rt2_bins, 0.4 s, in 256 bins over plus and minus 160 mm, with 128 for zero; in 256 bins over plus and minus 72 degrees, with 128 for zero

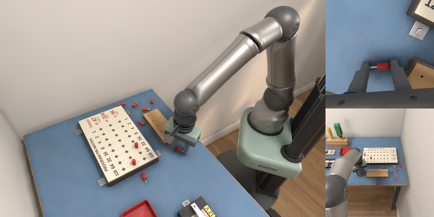R 369 364 834, 0 0 -100, 98 -19 0, 35. Base. Camera 299 847 1499, 20 -69 -70, -95 -31 3

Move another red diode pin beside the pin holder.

0 128 128 128 128 128 128 139 128 128 128
